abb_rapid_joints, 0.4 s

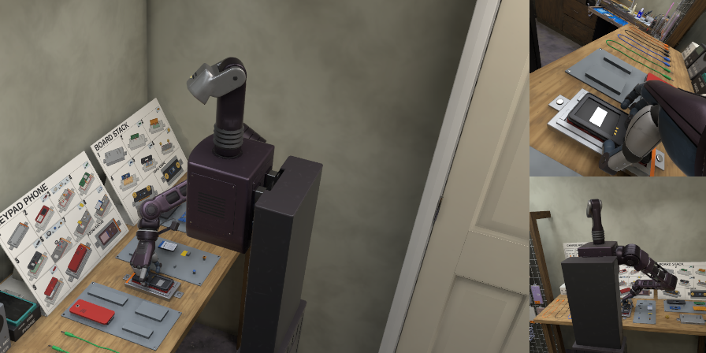R joints 28 45 -69 102 84 -56 -47, 282 -75 876, -29 0 -96, -1 100 1, 33, tips 13 8 92, 13 71 93, 5 37 59, -8 34 52, -18 34 47. Torso joints 829. Base. Camera -373 1086 2077, 25 -81 -53, -93 -34 9
MoveAbsJ [28.1,44.9,-69.0,101.5,84.3,-56.2,-47.5], vmax, fine, tool0;
g_MoveTo 33.2;
Set_thumb [12.7,8.1,92.2];
Set_index [13.0,70.7,92.9];
Set_middle [5.4,37.1,59.4];
Set_ring [-8.4,33.8,52.4];
Set_little [-18.4,33.7,46.9];
Set_torso [828.9];
Set_base [0.0,0.0,0.0];

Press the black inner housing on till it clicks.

MoveAbsJ [28.5,45.4,-68.8,103.0,84.1,-56.6,-46.3], vmax, fine, tool0;
g_MoveTo 32.9;
Set_thumb [13.1,8.2,93.0];
Set_index [13.3,70.4,92.6];
Set_middle [5.4,36.8,62.1];
Set_ring [-8.4,33.8,54.5];
Set_little [-18.3,34.2,47.9];
